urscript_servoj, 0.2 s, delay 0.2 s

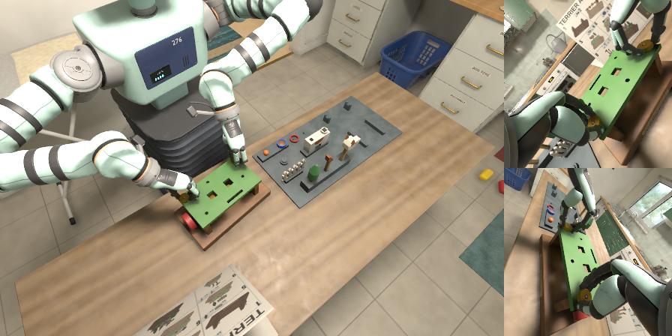R joints 58 86 -47 131 94 -62 41, 430 -210 119, 0 0 -100, 76 65 0, 16, tips 7 23 104, 19 49 104, 6 54 106. L joints 114 35 -94 117 85 -84 126, 433 -41 119, 1 0 -100, -97 24 -1, 14, tips 20 -27 104, 21 -56 107, 4 -51 105. Torso joints 230. Base. Camera 767 -285 699, -40 37 -84, 69 73 -1
servoj([1.0066, 1.5051, -0.8121, 2.2943, 1.6490, -1.0900, 0.7193]) # right
rq_move(204) # right
set_thumb([0.007, 0.023, 0.104]) # right
set_index([0.019, 0.049, 0.104]) # right
set_middle([0.006, 0.054, 0.106]) # right
servoj([1.9912, 0.6170, -1.6408, 2.0438, 1.4889, -1.4599, 2.2009]) # left
rq_move(209) # left
set_thumb([0.020, -0.027, 0.104]) # left
set_index([0.021, -0.056, 0.107]) # left
set_middle([0.004, -0.051, 0.105]) # left
set_torso([0.230])
set_base([0.000, 0.000, 0.0000])

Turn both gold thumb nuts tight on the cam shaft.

servoj([1.0126, 1.5003, -0.8146, 2.3014, 1.6326, -1.1030, 0.7582]) # right
rq_move(249) # right
set_thumb([0.017, 0.044, 0.096]) # right
set_index([0.018, 0.045, 0.102]) # right
set_middle([0.005, 0.043, 0.100]) # right
servoj([1.9840, 0.6256, -1.6329, 2.0511, 1.4802, -1.4451, 2.1728]) # left
rq_move(251) # left
set_thumb([0.009, -0.033, 0.102]) # left
set_index([0.019, -0.047, 0.104]) # left
set_middle([0.006, -0.051, 0.104]) # left
